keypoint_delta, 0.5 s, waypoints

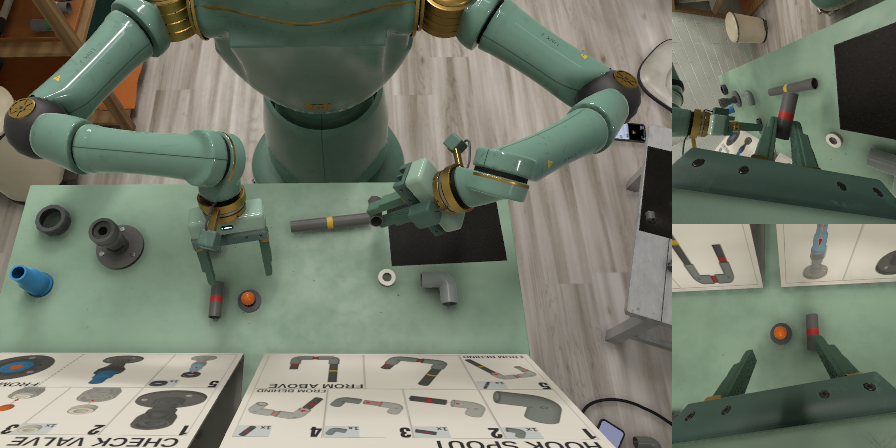R -183 806 283, 4 88 -48, -98 -5 -17, 81. L 46 757 359, -72 69 6, 61 68 -40, 19. Base. Camera 867, -3 91 41, 100 3 0

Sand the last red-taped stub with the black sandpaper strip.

R628491519522519619546511477 L581524523454449483491485486 B500500500
